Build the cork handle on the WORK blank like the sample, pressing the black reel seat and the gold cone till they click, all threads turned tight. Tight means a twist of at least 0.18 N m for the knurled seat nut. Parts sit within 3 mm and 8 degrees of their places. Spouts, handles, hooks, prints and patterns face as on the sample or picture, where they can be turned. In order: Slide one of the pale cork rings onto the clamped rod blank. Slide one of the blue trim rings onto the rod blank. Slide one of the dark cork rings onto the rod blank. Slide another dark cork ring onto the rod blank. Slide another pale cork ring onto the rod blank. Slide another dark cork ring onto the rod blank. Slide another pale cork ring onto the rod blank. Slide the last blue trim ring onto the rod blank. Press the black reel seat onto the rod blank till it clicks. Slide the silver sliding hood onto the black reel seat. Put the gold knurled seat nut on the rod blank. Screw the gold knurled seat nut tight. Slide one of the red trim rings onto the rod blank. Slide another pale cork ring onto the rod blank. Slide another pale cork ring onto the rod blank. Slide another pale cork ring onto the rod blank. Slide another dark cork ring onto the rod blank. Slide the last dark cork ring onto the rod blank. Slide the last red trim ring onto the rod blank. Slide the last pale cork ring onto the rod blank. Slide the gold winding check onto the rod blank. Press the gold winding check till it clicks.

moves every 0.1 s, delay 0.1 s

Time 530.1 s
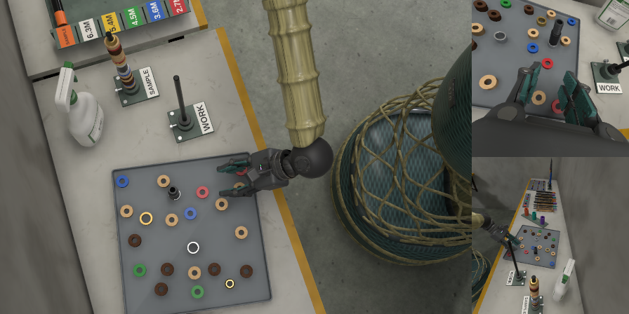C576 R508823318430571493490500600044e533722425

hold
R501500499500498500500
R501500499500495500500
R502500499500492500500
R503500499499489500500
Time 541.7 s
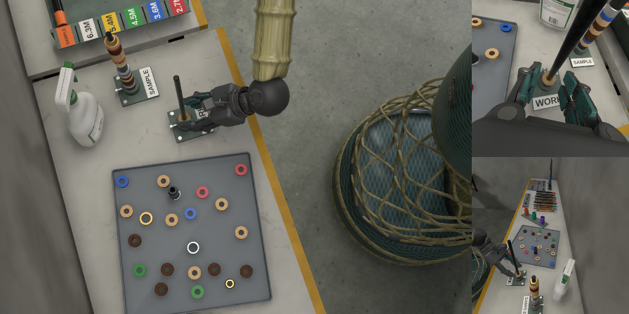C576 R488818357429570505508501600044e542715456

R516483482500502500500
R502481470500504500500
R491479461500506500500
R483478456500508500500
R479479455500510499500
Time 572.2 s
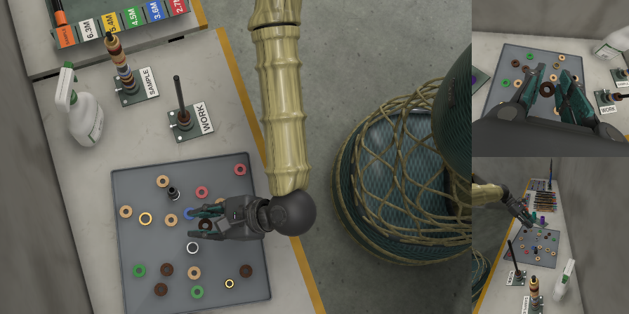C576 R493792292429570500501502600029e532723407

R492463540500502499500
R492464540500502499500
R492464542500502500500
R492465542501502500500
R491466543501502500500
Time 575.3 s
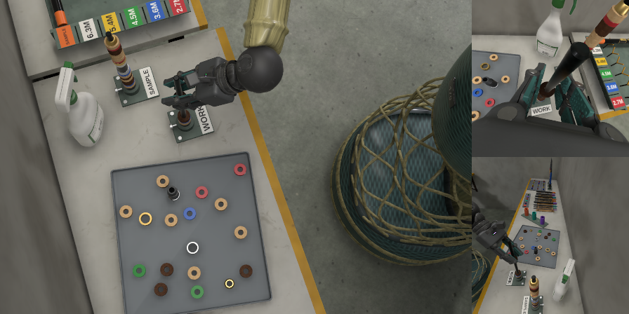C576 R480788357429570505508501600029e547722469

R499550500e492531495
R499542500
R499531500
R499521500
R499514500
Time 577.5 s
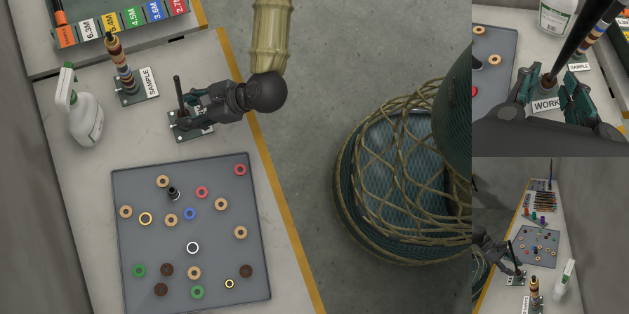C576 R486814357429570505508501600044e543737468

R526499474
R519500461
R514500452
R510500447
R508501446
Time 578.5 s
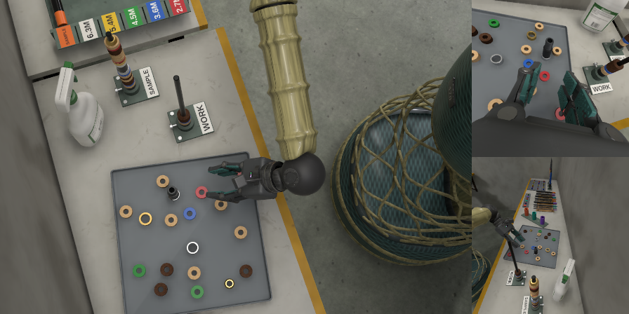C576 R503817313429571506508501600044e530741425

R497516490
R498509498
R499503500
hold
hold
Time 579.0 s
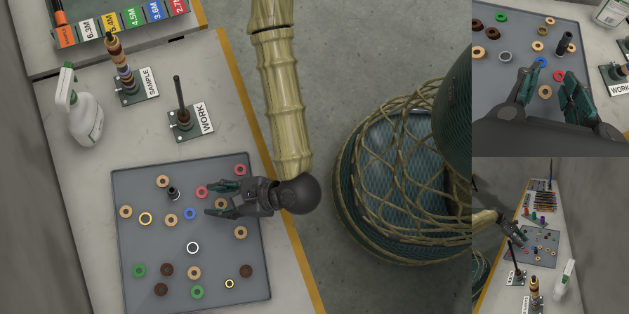C576 R502823307429570505508501600044e529746418

R500506500
R501512500
R501514500
R500513500
R500509500
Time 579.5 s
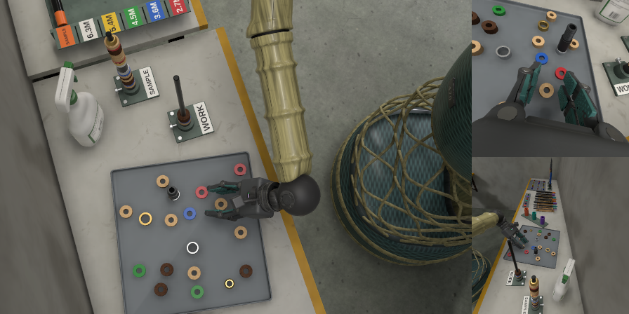C576 R502828307429570505508501600044e529749417

R500504500
hold
hold
R500500500500500500460
R500500500500500500460
R501500500500500500460
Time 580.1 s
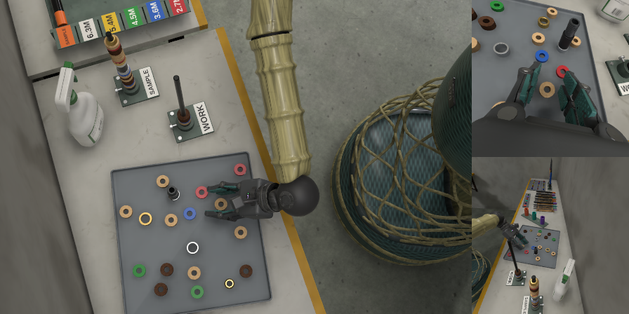C576 R502830307429570505508501600042e529750417

R501500500500500500471
hold
hold
R500496500
R499489500
R499479502
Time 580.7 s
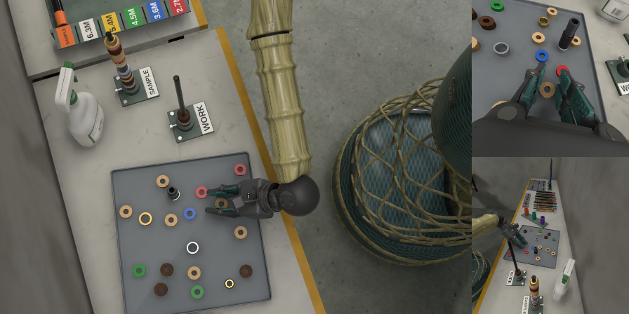C576 R502830307429570505508501600028e529750417

R498468504
R497460508
R495454512e504475518
R494453516e505476524
R492453518e507472524
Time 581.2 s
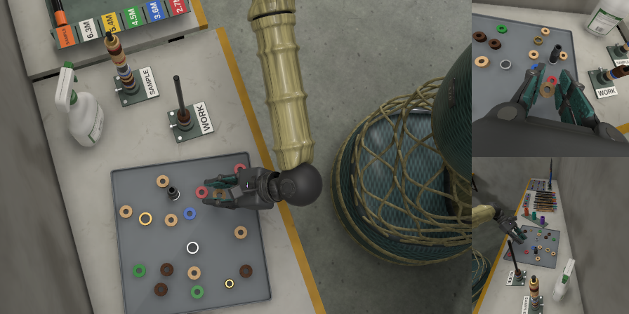C576 R500812311429570505508501600028e530739423

R491453520e508471525
R491455521
R490455523
R490457524
R490456525
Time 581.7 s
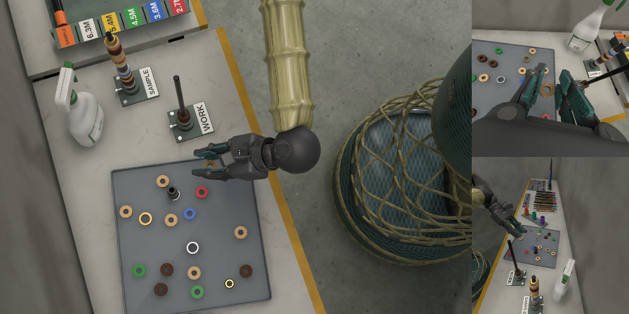C576 R495787322429571505508501600028e534725437

R489457525
R488458527
R488460529e515485528
R487462531
R485465534
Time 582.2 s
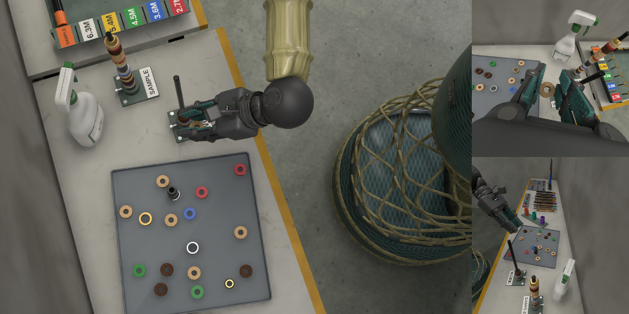C576 R489763336429571505508501600028e542713453

R485472535
R485483535
R487494531
R491501522
R495504512
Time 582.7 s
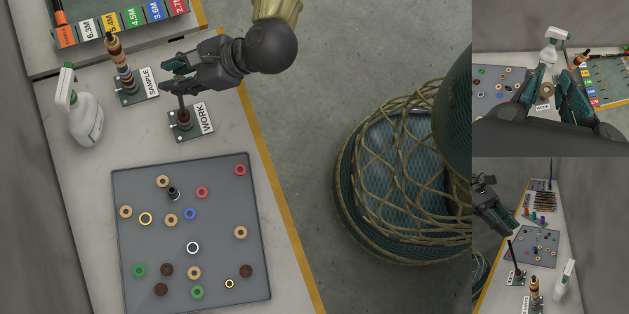C576 R481751354429571505508501600028e550710469

hold
hold
hold
hold
R500503500
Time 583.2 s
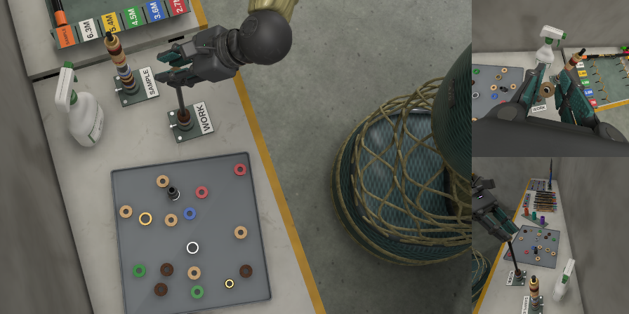C576 R480752357429570505508501600028e551711471

R500506500
R500508500e497507499
R500508499
R499513499
R499520500
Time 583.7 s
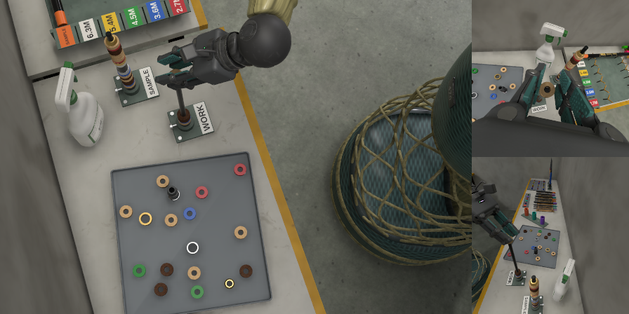C576 R480756357429570505508501600028e551713471

R499529500
R499537500
R499545500
R499550500e493528500
R499553500e493530500
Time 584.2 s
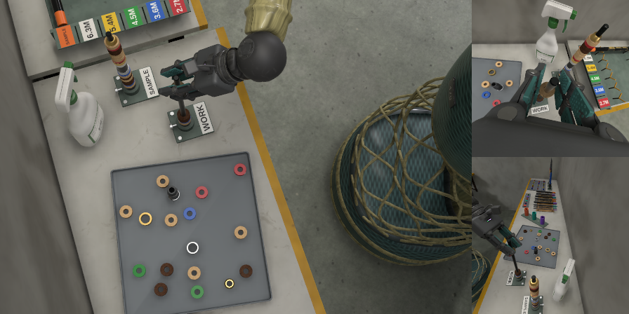C576 R480773357429570505508501600028e548720471

R499553500e493529498
R499553500e494528499
R499552500e494530497
R499547500
R500540500
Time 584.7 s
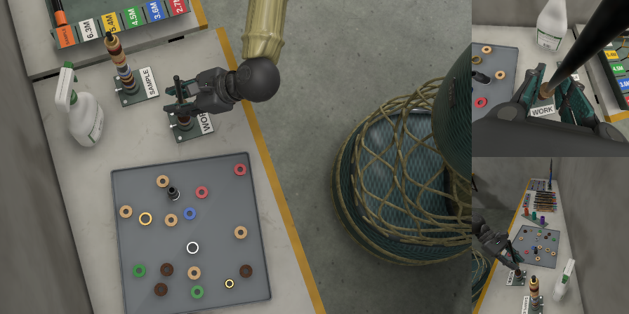C576 R479800357429570505508501600028e545735470

R500530500
R499521500
R499514500
R498509500
R498510500
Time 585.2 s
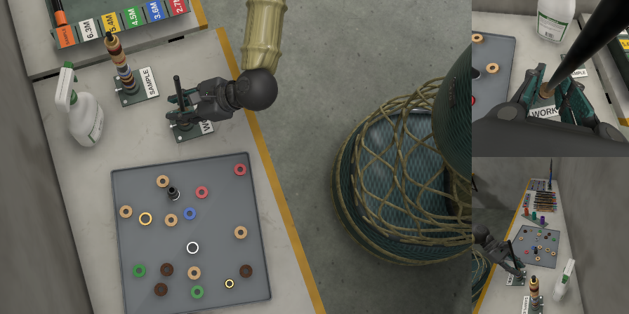C576 R479811357429570505508501600028e544743469

R497512500
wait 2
R499506500
R500501500500500499516
R501500500
hold
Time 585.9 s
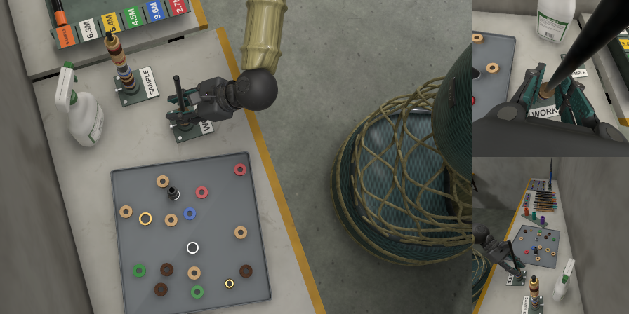C576 R479811357429571505508501600033e544743469

hold
R500499499
hold
hold
hold
R508501499
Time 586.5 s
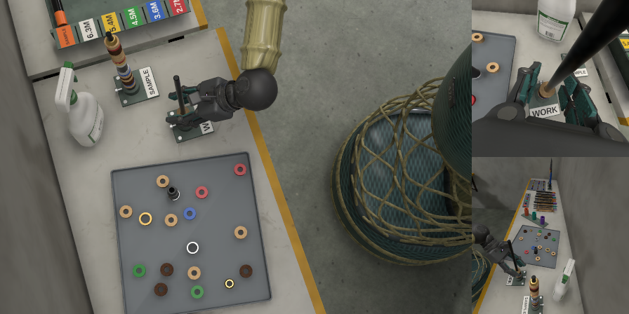C576 R480811357430571505508501600044e544742469

R517502498
R528503497
R534504494
R534504484
R529503472
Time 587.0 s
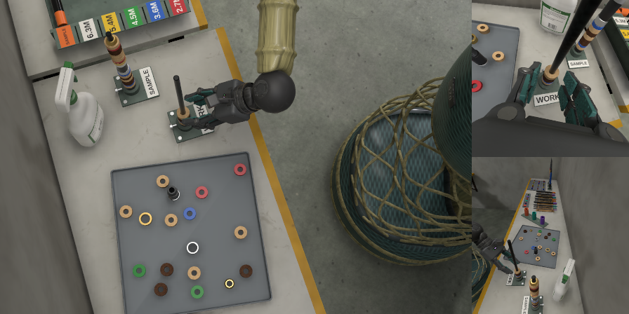C576 R490812356429571505508501600044e544743470

R523502459e482509464
R519501451e479508452
R516502448
R513501446
R512502446
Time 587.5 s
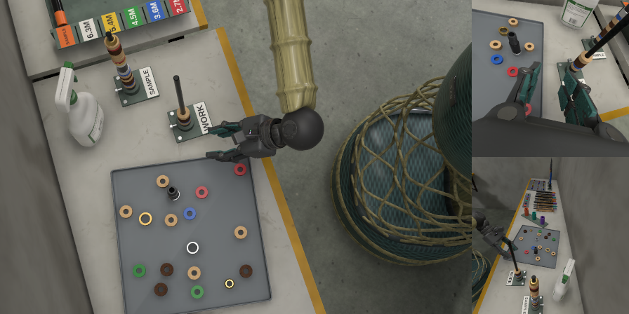C576 R503813335429571505508501600044e535745449

R511500446
R512500446
R512502446
R511503446
R510504447
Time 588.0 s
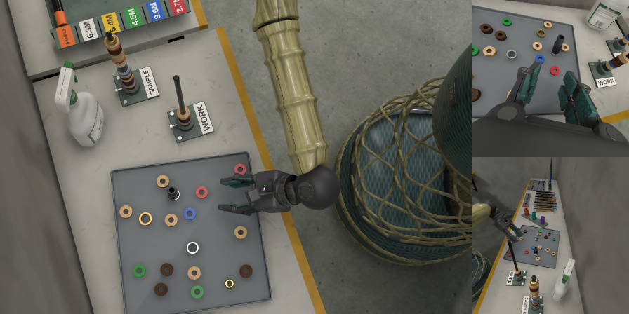C576 R510814305430571506508500600044e529749418

R510505447
R510507447
R509511451
R506514457
R503515472
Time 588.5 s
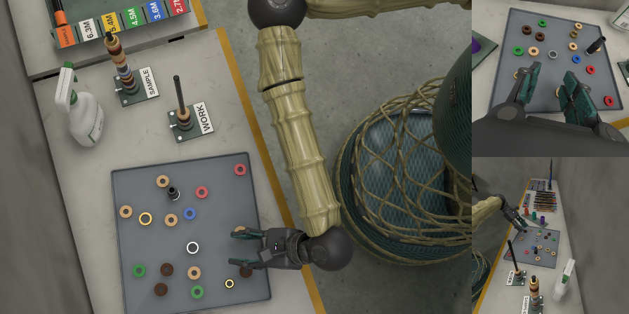C576 R516818277430571506509500600044e530754389

R500514485
R498508495
hold
R500500501
hold
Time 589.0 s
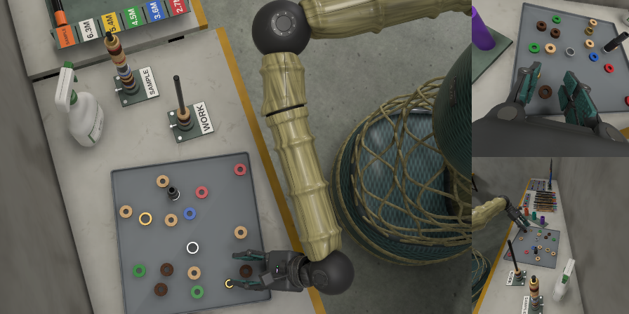C576 R516823268430571505508501600044e532758381

hold
hold
R500506500500496500500
R501513500500493500500
R501515500500494500500
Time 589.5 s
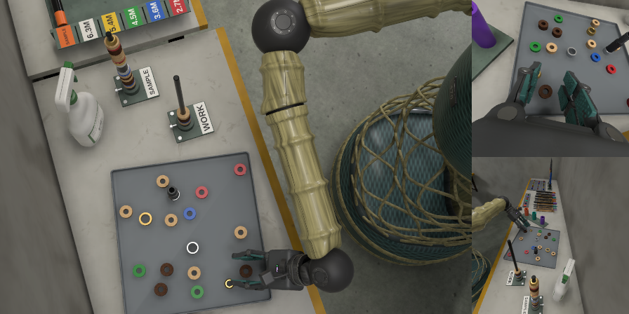C576 R516825269429571503504501600044e532758381

R500512499500496500500
R500508500
R500504501
hold
hold
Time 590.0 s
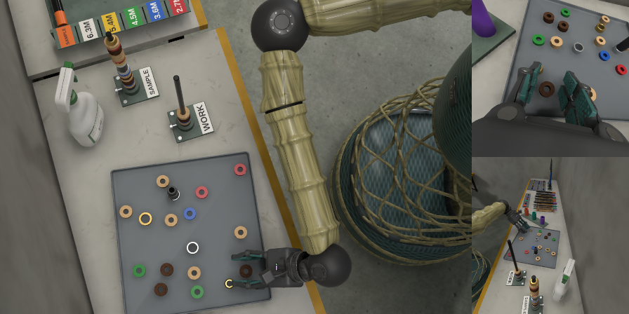C576 R516830268429571499499501600044e532760383

hold
R500500500500500500460
R500500500500500500460
R500500500500500500460
hold
R500496500
R500489501
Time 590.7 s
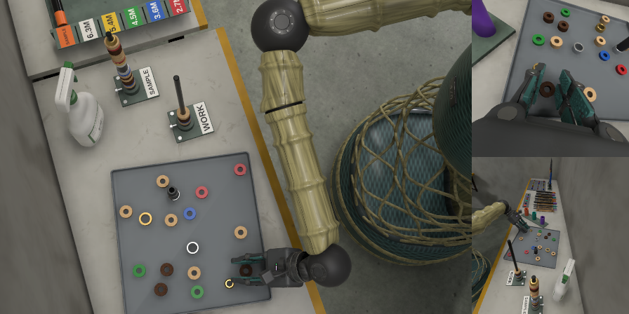C576 R516830268429571499499501600029e532760383

R498478504
R496467510
R494460517500501500500
R492457522
R489457527500501500500
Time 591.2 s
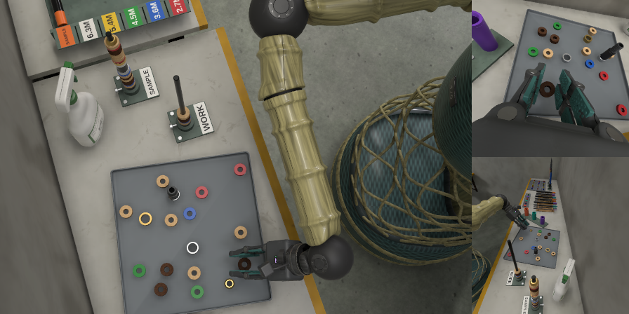C576 R515816273429571499500501600029e530752389

R487458531
R487460533500501500500
R487462534500502500500
R486464535
R485465536500502500500
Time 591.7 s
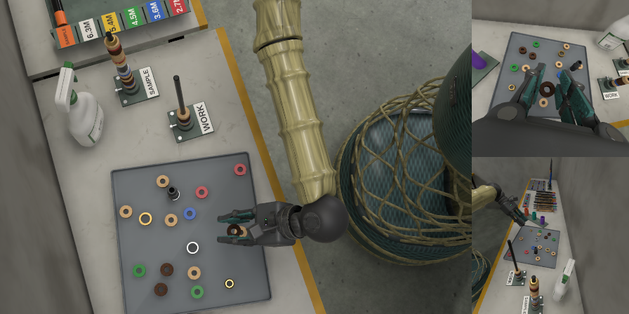C576 R508794289429571500501501600029e529739407

R485466537
R485466538501502500500
R485467539
R485468539500502500500
R484469539
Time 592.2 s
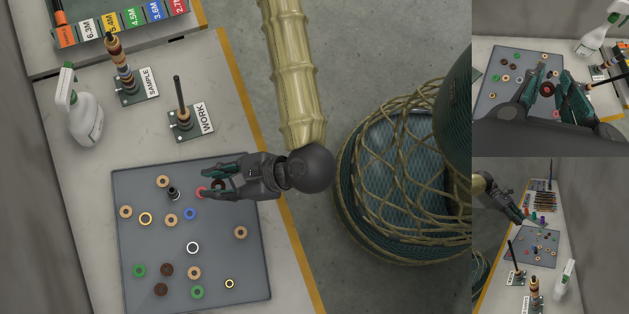C576 R500775310429571502504501600029e532728428

R484469540e512488538
R484470541500502500500e513489538
R484473542e514490537
R483474543e516490537
R482476544501501501500e517492537
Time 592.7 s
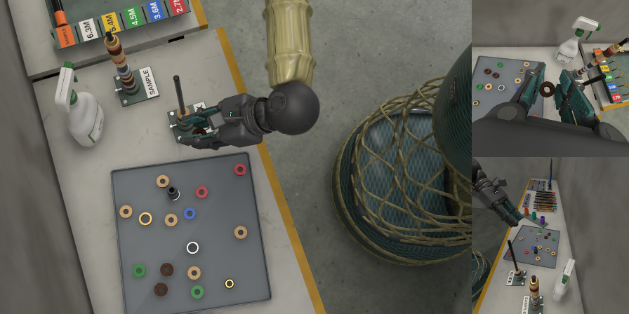C576 R491759332430571504507502600029e538721450

R483482544e517497536
R484489541500501500500e516501533
R486496534500501500500e513503527
R490501524e509504519
R495504513
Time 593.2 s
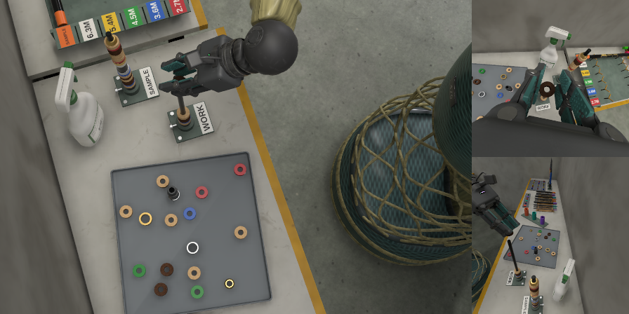C576 R481751354429571505508501600029e547720469

hold
R500500500
hold
R500500500
R500502500
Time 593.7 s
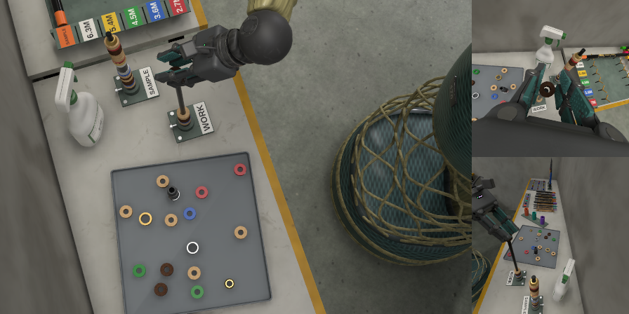C576 R480752357429570505508501600029e548721472

R500505500
R500507499
R500508499
R500511500
R500516500
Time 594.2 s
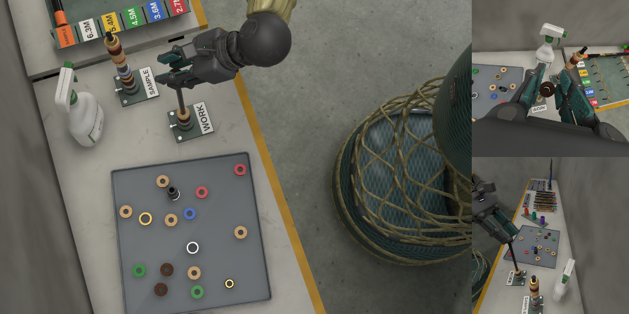C576 R480755357429570505508501600029e548722472

R499525500
R499533500
R499540500e496524500
R499545500
R499548500
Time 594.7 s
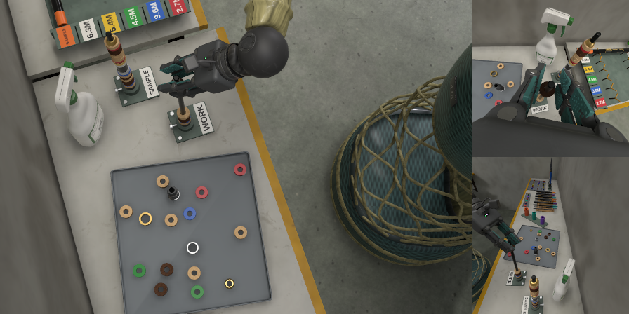C576 R480768357429570505508501600029e547729472

R499548500
R499548500
R499548500
R499546500e498527499
R499543500e498527498
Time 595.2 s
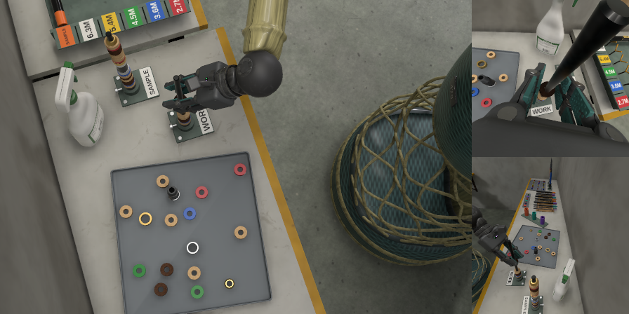C576 R480793357429570505508501600029e545742472

R499535500
R499525500
R499516500
R498511500
R498509500
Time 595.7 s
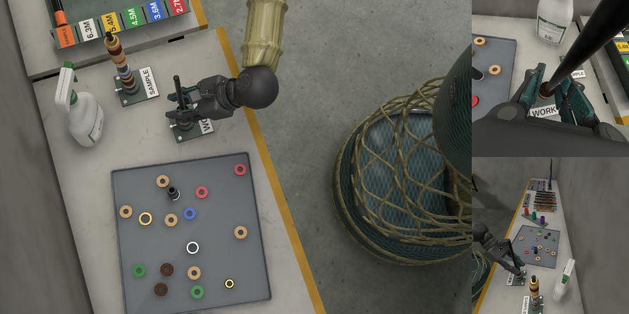C576 R480808357429570505508501600029e544751471

R497511500
R497512500
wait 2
R498506500
R500502500500500499515
R500500500
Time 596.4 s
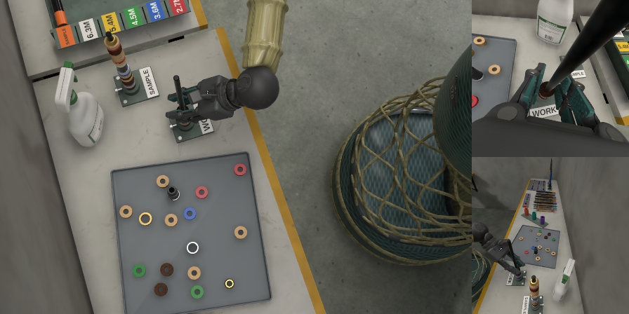C576 R480808357429570505508501600029e544751471

R500500500
hold
hold
hold
R508496499
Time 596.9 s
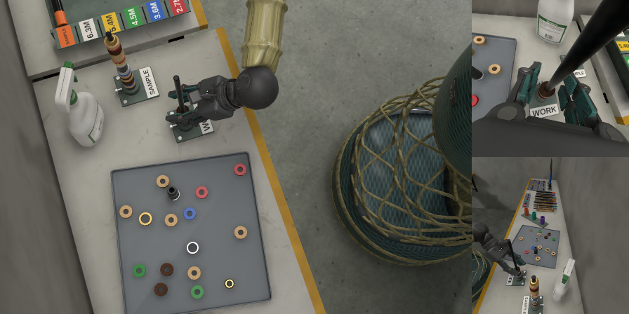C576 R480808357429571505508501600044e544751471

R517493498
R526489497
R531487496
R527488489
R517491480e491499484
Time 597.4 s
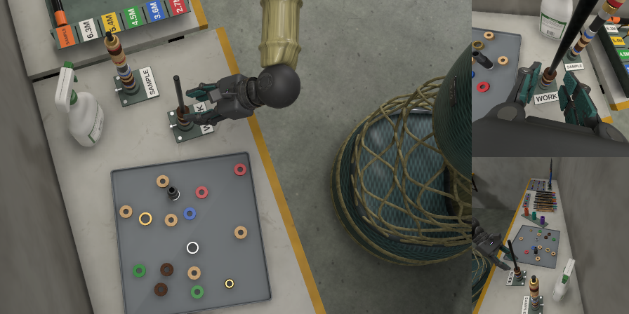C576 R491804356429570505508501600044e545748472

R504494466e484502470
R494496455
R488498449
R483499447
R479501448
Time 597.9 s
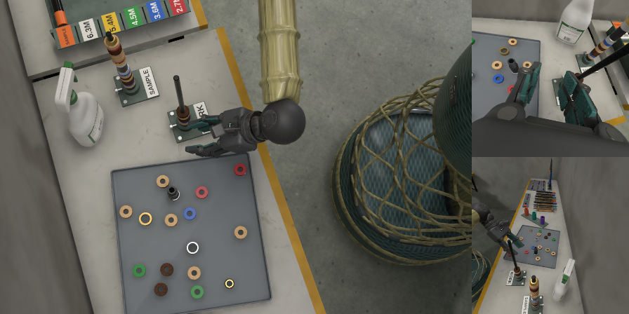C576 R491801335430571506508501600044e537748454

R476503450
R473507453
R469510456
R463515461e494515459
R459519468
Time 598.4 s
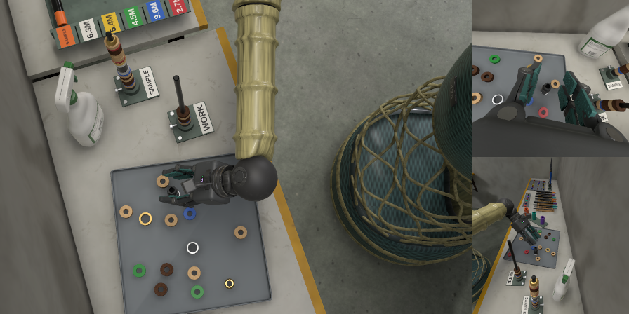C576 R476805309430571506509500600044e530749427

R456524479
R455527489
R457528499
R461527506
R471521509
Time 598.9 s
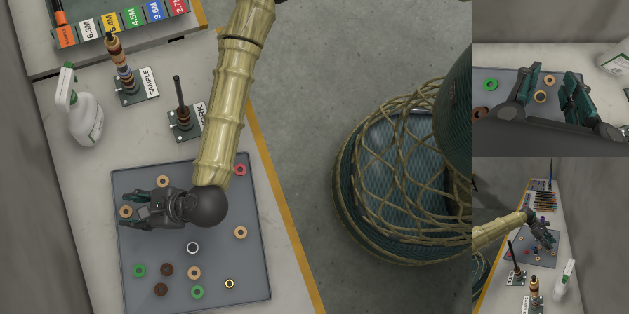C576 R453818300430571506509500600044e529758411

R481514507
R491507504
hold
hold
hold
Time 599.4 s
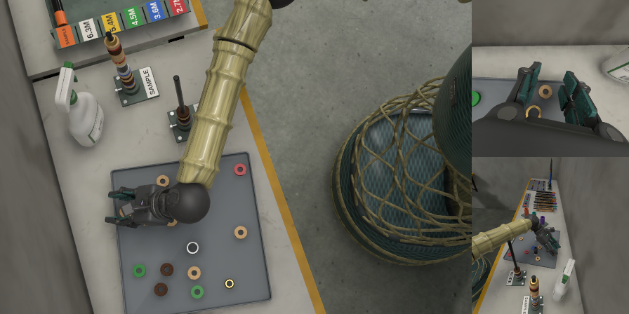C576 R446823303430571505508501600044e529762410

R500506500
R500512500
R500515500
R500512501
R501507500
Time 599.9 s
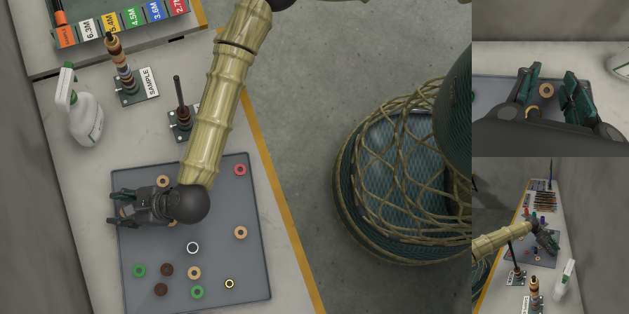C576 R446828303430571505508501600044e530764410

R500504500
hold
hold
hold
R501499500500500500460
R501499500500500500460
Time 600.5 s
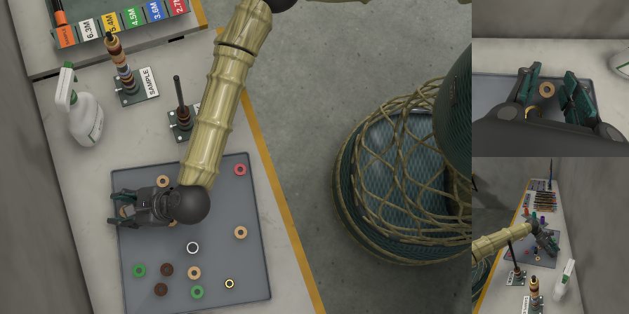C576 R446830303429571505508501600044e530765410

R500500500500500500460
R500500500500500500472
R500499500
R500493500
R501484501
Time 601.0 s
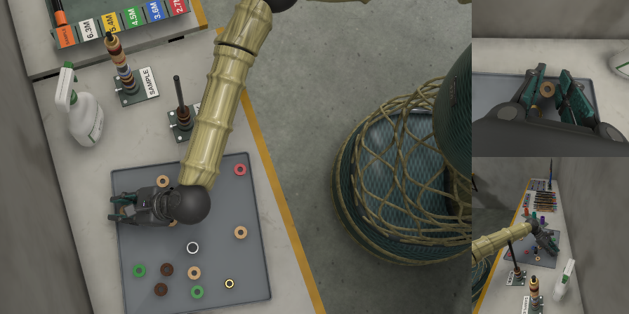C576 R446830303429571505508501600028e530765410

R503471504
R505460508
R508454513
R510452516e500476522
R512452519
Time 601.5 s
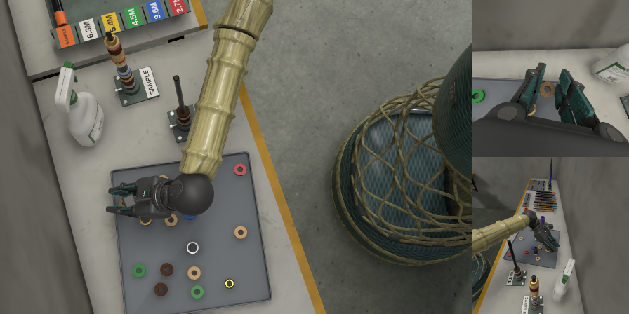C576 R448813306429570505508501600028e529755416

R513453522
R514453524
R516456525
R516457526
R516457527
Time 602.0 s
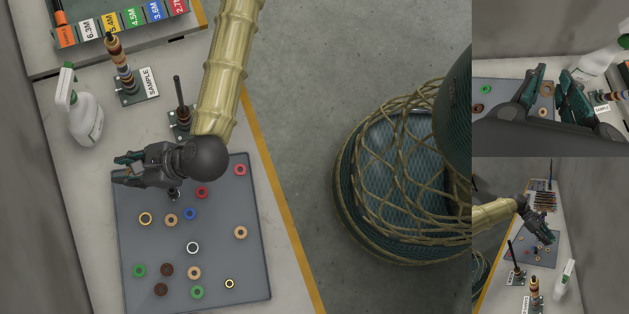C576 R456788318429570505508501600028e531741431

R518457529e509479530
R519458529
R518460531
R519463532
R521465534
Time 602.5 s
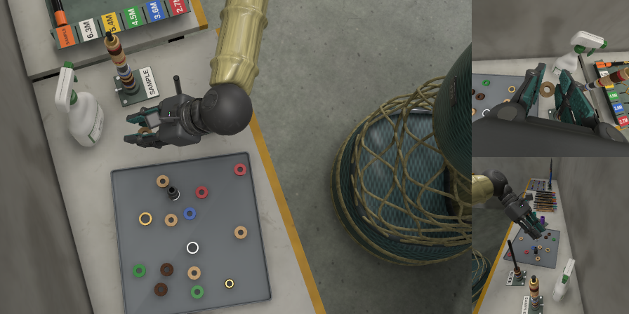C576 R465765334429570505508501600028e536729448

R523469535
R523478536e518491536
R521487535e517498534
R516497527
R511503518
